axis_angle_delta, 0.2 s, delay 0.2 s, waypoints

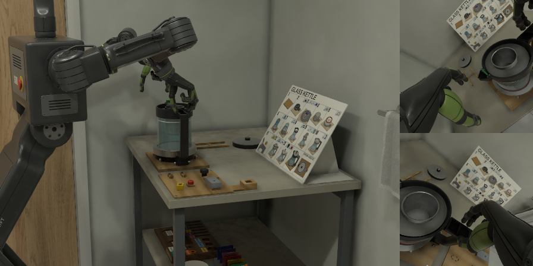R 493 21 214, 1 1 -100, 98 -18 1, 29, tips 15 25 124, 23 69 126, 6 68 126, -10 40 66, -21 39 60. L 498 274 249, -2 2 -100, -94 35 3, 82, tips 15 2 125, 24 -96 125, 6 -95 126, -10 -40 66, -21 -39 59. Base. Camera -401 -1772 623, 46 86 -24, 88 -47 0

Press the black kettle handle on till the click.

right position: 0.1 0.9 0.3; rotation: -0.21 0.80 -0.57 1.7; gripper: 1.1; thumb: 0.0 0.8 0.0; index: 0.0 -1.1 0.0; middle: 0.0 -0.8 0.0; ring: 0.0 0.0 0.0; little: 0.0 0.0 0.0
left position: 0.0 0.0 0.0; gripper: 8.2; thumb: 0.0 0.0 0.0; index: 0.0 0.0 0.0; middle: 0.0 0.0 0.0; ring: 0.0 0.0 0.0; little: 0.1 0.1 -0.1
base: 0.0 0.0 0.0
